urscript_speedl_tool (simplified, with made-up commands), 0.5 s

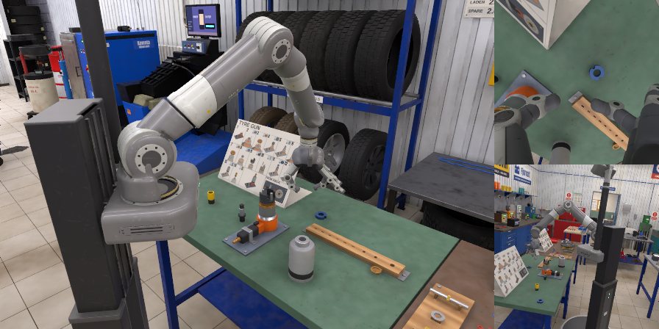R 209 619 1163, 2 100 0, 100 -2 -5, 48, tips 0 -39 165, 30 121 161, 0 33 160, -30 120 161. Base. Camera 752, -1 40 91, 100 2 0

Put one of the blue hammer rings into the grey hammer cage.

speedl(in_tool([0.023, 0.071, 0.068, 0.02, 0.00, -0.43]), a=5)
rq_move(176)
set_thumb([0.000, 0.007, -0.012])
set_index([0.000, 0.000, 0.000])
set_middle([0.000, 0.000, 0.000])
set_ring([0.000, -0.002, 0.001])
set_base([0.000, 0.000, 0.000])
